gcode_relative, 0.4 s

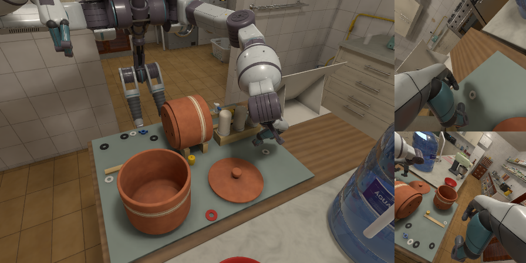R 536 -335 400, 1 0 -100, 100 0 1, 29, tips 24 24 133, 25 92 135, 9 54 93. L 869 247 89, -30 -3 -95, 10 -99 0, 24, tips 24 -27 133, 25 -89 135, 9 -54 93. Base. Camera 1314 -276 656, -68 35 -64, 44 90 2

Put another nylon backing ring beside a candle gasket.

T1 G91 G1 X0.0 Y0.0 Z0.0 A0.0 B0.0 C0.0 S28.6
T2 G91 G1 X1.4 Y10.8 Z-7.0 A0.1 B-8.0 C-12.4 S21.8
T2 M100 (thumb) 0.0 -1.3 -0.5
T2 M100 (index) 0.0 0.5 0.3
T2 M100 (middle) 0.0 -0.4 0.8
